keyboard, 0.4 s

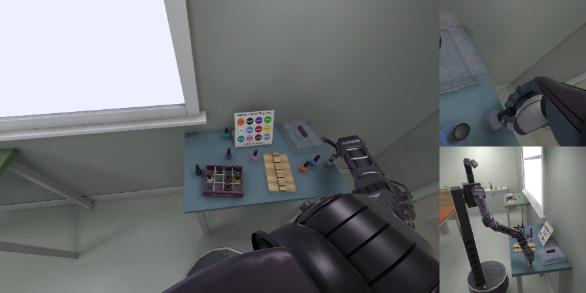R 522 646 426, 0 100 0, 80 1 60, 11, tips 13 28 104, 20 52 105, 6 52 105, -8 34 53, -17 32 48. Base. Camera 718, 0 80 60, 100 0 0

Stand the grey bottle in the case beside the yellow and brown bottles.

> a12 r47 w1 q5 x11 thumb 0 4 -1 ring 0 0 -2 little 0 0 -2
